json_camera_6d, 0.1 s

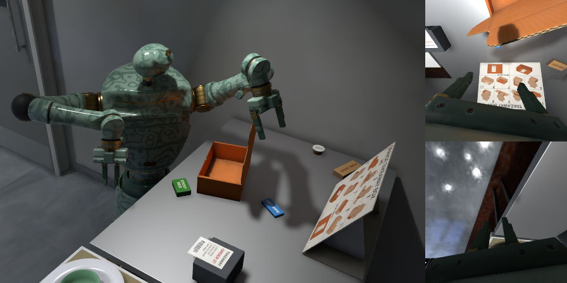R -353 142 1385, -5 98 18, 100 4 6, 26. L 194 -39 1302, 29 92 26, 70 -39 60, 97. Base. Camera 980, 6 -84 -54
{"right": {"position": [-0.353, 0.142, 1.385], "rotation": [-0.048, -0.184, 0.982, 0.998, 0.041, 0.057], "gripper": 0.026}, "left": {"position": [0.194, -0.039, 1.302], "rotation": [-0.650, -0.011, 0.760, 0.704, -0.386, 0.597], "gripper": 0.097}, "base": [0.000, 0.000, 0.000]}

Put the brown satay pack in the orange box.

{"right": {"position": [-0.354, 0.142, 1.384], "rotation": [-0.048, -0.184, 0.982, 0.998, 0.041, 0.057], "gripper": 0.026}, "left": {"position": [0.196, -0.038, 1.303], "rotation": [-0.650, -0.012, 0.760, 0.704, -0.386, 0.596], "gripper": 0.097}, "base": [0.000, 0.000, 0.000]}
